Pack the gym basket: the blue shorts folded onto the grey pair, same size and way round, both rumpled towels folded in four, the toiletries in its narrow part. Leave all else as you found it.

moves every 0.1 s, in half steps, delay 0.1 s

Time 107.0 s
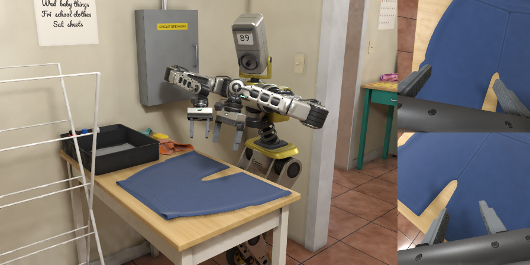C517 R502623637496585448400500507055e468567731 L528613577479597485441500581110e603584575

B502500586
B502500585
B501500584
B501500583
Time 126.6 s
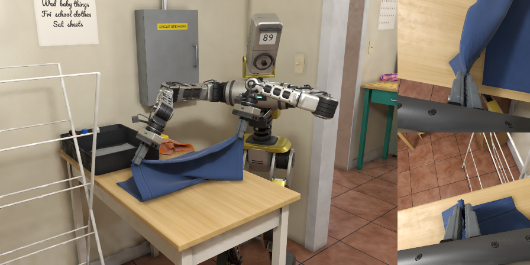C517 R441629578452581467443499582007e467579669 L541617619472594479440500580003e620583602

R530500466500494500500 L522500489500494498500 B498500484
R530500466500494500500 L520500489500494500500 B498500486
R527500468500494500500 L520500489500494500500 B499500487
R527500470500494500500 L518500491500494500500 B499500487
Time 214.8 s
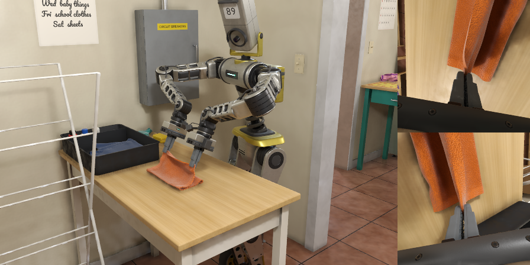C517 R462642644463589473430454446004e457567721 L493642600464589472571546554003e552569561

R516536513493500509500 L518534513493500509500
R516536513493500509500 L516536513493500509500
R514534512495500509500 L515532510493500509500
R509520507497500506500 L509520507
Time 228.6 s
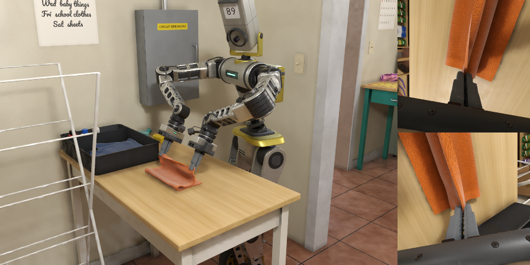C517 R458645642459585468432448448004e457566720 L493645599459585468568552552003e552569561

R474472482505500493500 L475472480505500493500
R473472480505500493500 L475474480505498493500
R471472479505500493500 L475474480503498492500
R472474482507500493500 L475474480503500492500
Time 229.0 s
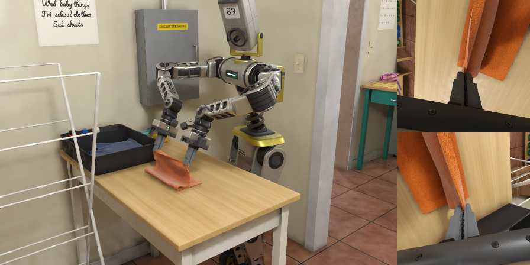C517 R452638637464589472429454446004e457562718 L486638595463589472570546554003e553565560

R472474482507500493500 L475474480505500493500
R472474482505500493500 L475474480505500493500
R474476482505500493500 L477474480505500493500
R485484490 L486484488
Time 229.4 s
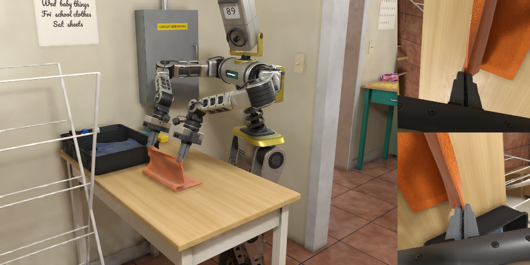C517 R446632633469592476427460444004e458559715 L481632590468592475572540556003e552561560

R498496500 L498498498
R512510512497500504500 L517512511498500502500
R525522522495500505500e496496516 L529522521495500505500
R534526528495502507500e495500517 L535526524495500507500
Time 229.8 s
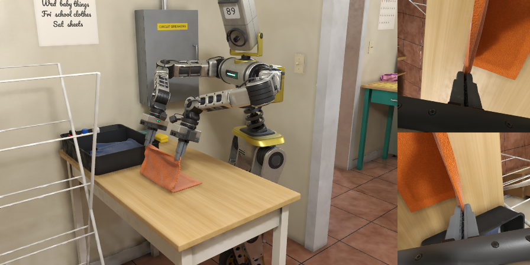C517 R445630632469592476427461444004e458559714 L480631590469592476573539556003e552561560

R533524525495502507500e495508519 L535526524495500505500
R527526522497500506500e496512514 L529526521495498505500
R523528520497500506500e497512508 L524526518495498505500
R522528518497500508500 L522526516495500505500e493512503
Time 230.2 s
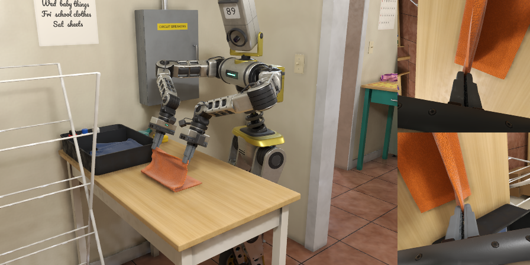C517 R451635637465590472429456446004e457560718 L486636594465590473571544555003e553564560

R520526517495500507500 L522528516495500505500
R520526517495500505500 L522526516495500505500
R522528518495500505500 L522526516495500505500
R522530518495500507500 L522528516495500507500
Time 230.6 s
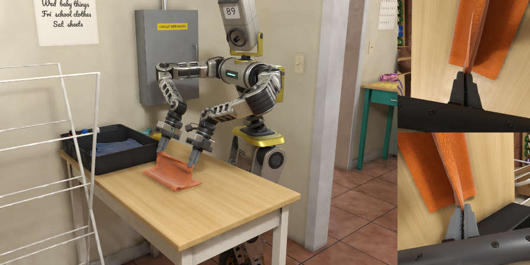C517 R457642641461587469431450447004e457563720 L492642599461587470569550553003e552568561

R522530516495500507500 L522532516493500507500
R520532515495502507500 L522532516493500507500
R520534517495502509500 L522532516493500507500
R520536517494500511500 L522538514493500509500
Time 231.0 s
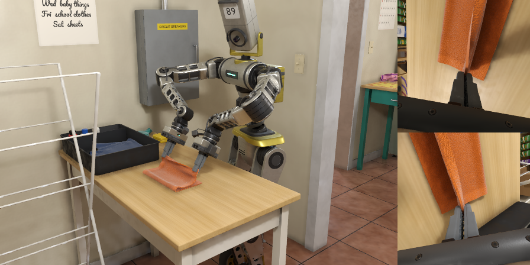C517 R461649645457583466433445450004e457569721 L496649602456583466566556551003e551574562

R518538515495500509500 L520540513493500509500
R511524508495500505500 L513526508495498505500
hold
R500500502
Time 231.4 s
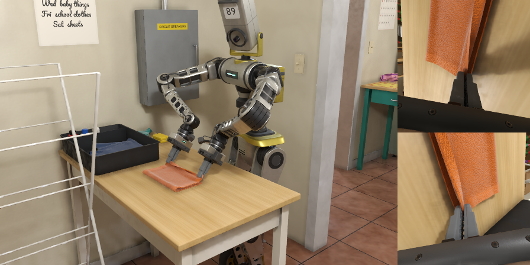C517 R465656647452579463437439452004e459577721 L500656605452579462563561548003e549581565

hold
R498500500500500502512 L500500498500500502513
hold
R502500500
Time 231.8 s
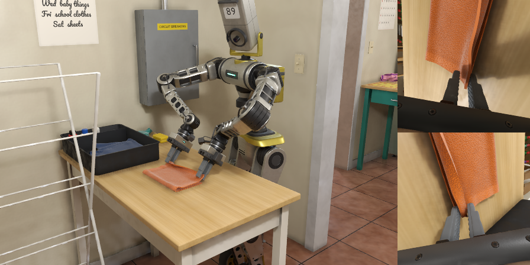C517 R465656648451579462437438452015e459577722 L500656605451579462562562548016e549581564

hold
L500498502
hold
hold
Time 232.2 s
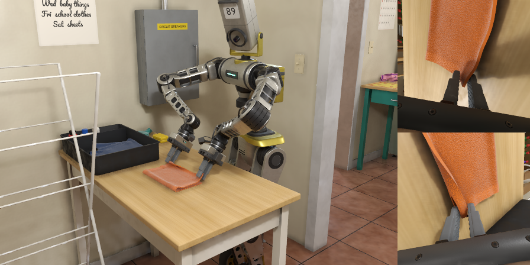C517 R465656648451579462438438452016e459577722 L500656605451579462562562548016e549581564

R502498500
L502498500
R505496505 L505496505
R511494508 L511494508
R513494510e498492500 L515494510
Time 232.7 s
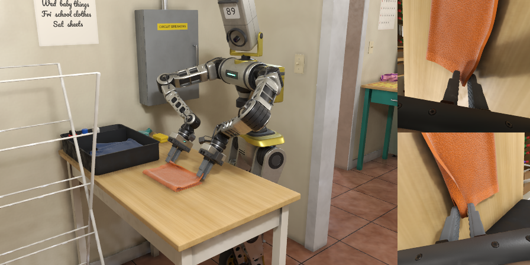C517 R466655648451579462438438452016e459577722 L501655605451578462562562548016e549581564

R515492510 L515492510e493500503
R518484513 L516484513
R520474515 L520474515
R520470515 L522470516
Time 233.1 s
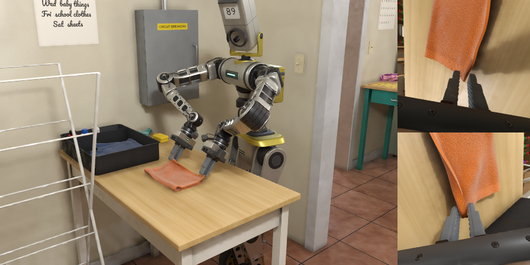C517 R469653651451579462438438452016e458575722 L504653608451579462562562548016e548581565

R518472515 L518472515
R511484510 L511484508
R504494503
L500500500
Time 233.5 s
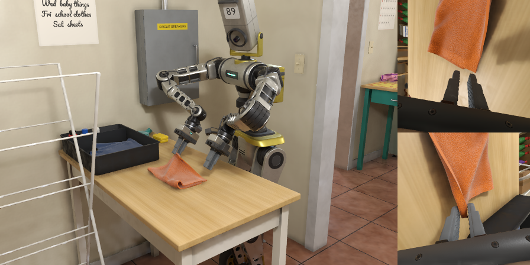C517 R473647654451579462438438452016e457573724 L508647611451579462562562548016e548581565

hold
R500500500500500500492 L500500500500500498514
R500500500500500500492 L496504497508500487500
L494508497518500476500
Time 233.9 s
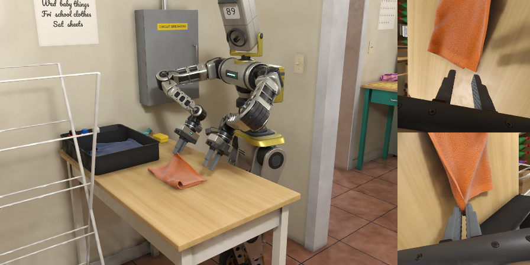C517 R473647654451579462438438452009e457573724 L508648611453580463563560549030e548581565

L494508499520502473500
R500502500 L494506499521502471500
L494506499523500471500e505466493
L494508501522498473500
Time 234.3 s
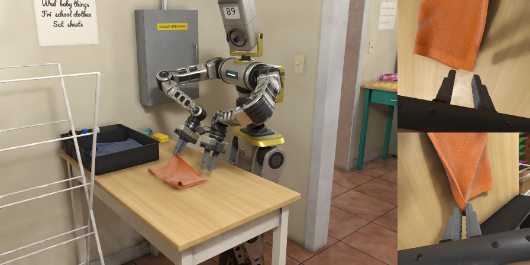C517 R473647654451579462438438452009e457573724 L507649610468591474573541555030e551575562

R498500498 L496514499522498473500
L496520497522496473500
R500500500 L496522497520496473500
L498520500520496475500
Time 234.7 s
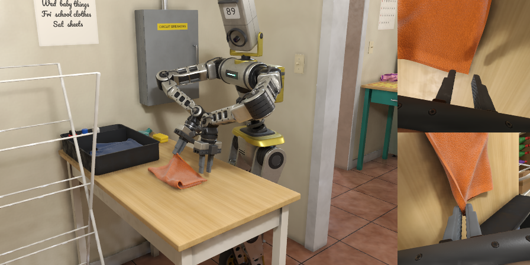C517 R473647653451579462438438452009e457573724 L505653610490599492577512562030e552571561

L498512500513498484500
hold
hold
L502500500
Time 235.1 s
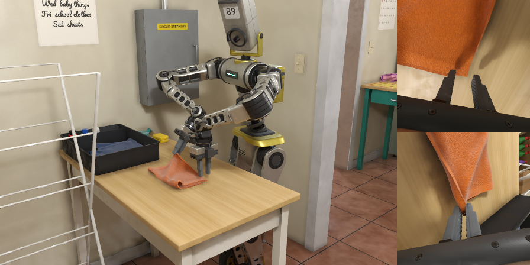C517 R473648653451579462438438452009e457573724 L505655610500600500577500563030e550571562

hold
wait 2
L502500500
hold
hold
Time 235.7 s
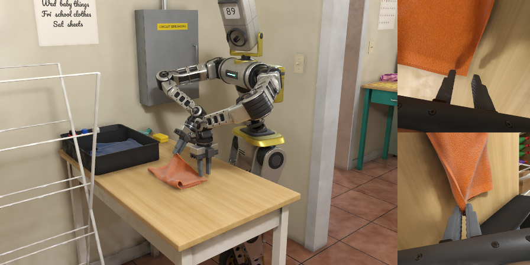C517 R473648653451579462438438452009e457573724 L505655610500600500577500563030e550571562

hold
L498514500500500500495
L498526502502502500500
L498524502
L500514500
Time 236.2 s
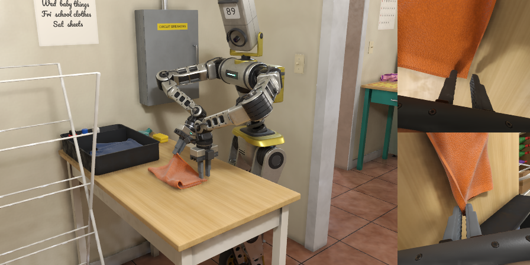C517 R473648653451579462438438452009e457573724 L505658610500600500578500563025e550572562

L500512500
L500510500
L500506500
hold
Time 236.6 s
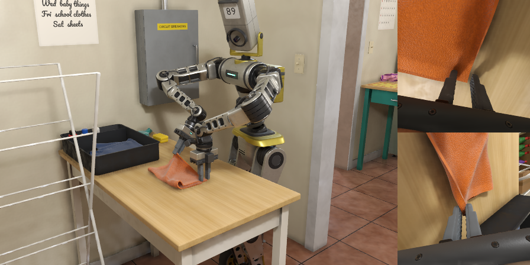C517 R473647653451579462438438452009e457573724 L505660610500600500578500563025e549574562

hold
L500506498500500498497
L498506498500500498493
L498506498
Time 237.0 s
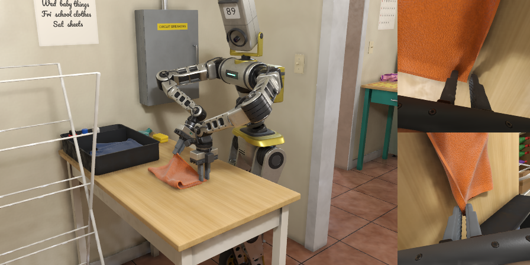C517 R473648653451579462438438452009e457573724 L505660610500600500578500563018e549574562

L498506498500500500496
L496506497
L497504495500500500496
L495504495
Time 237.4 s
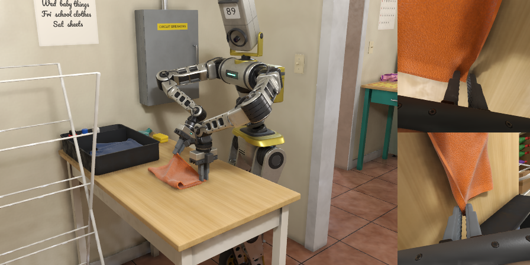C517 R473647653451579462438438452009e457573724 L504660610500600500578500563015e549574563

L495504495500500498496
hold
L497504495500500500500
L497504495
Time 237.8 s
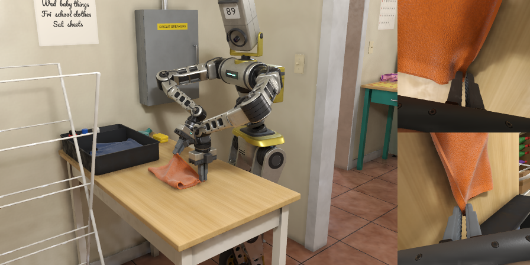C517 R473647653451579462438438452009e457573724 L504660609500600500578500562007e549574563

L497504495
hold
L498504498
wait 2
L497492495
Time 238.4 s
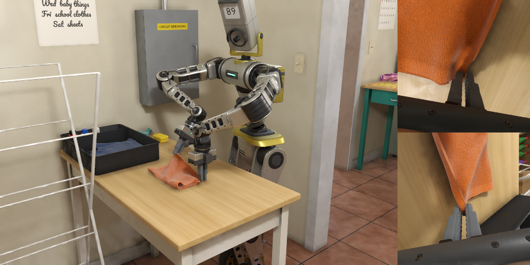C517 R473647653451579462438438452009e457573724 L503660609500600500578500562007e549574563

L495480493498500500500
L491476493495500505495
L489476492490500513500
L489476492488500514500e503484496
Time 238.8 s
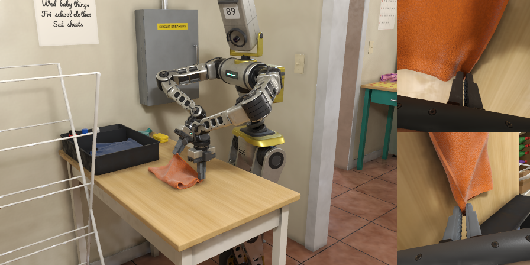C517 R473648653451579462438438452009e457573724 L502657608499600499578502562000e550572562

L491478493490500513500
L494488497495500507500
hold
L498500500
